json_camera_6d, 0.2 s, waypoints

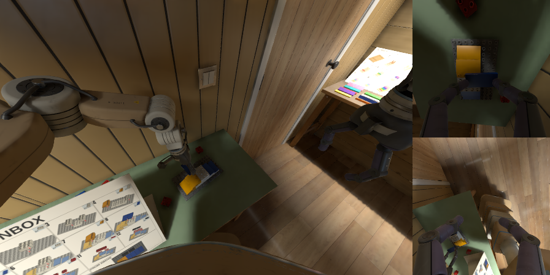R 316 54 332, 1 67 75, 17 73 -66, 67, tips 0 -42 146, 0 41 146. L -81 125 589, 10 59 80, -68 -54 49, 44, tips 0 30 146, 0 -31 147. Base. Head 0 48. Camera 625, 0 -67 -74
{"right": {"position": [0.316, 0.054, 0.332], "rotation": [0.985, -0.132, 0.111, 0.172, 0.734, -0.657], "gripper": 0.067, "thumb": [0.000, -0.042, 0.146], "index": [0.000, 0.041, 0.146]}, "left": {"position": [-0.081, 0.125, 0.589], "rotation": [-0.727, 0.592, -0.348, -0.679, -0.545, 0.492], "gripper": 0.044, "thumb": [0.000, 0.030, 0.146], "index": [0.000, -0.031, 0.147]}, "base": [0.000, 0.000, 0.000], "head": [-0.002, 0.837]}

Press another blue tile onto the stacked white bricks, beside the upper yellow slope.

{"right": {"position": [0.316, 0.054, 0.332], "rotation": [0.985, -0.132, 0.110, 0.172, 0.734, -0.657], "gripper": 0.067, "thumb": [0.000, -0.042, 0.146], "index": [0.000, 0.041, 0.146]}, "left": {"position": [-0.048, 0.142, 0.591], "rotation": [-0.756, 0.570, -0.322, -0.646, -0.571, 0.507], "gripper": 0.029, "thumb": [0.000, 0.020, 0.143], "index": [0.000, -0.016, 0.143]}, "base": [0.000, 0.000, 0.000], "head": [-0.002, 0.839]}
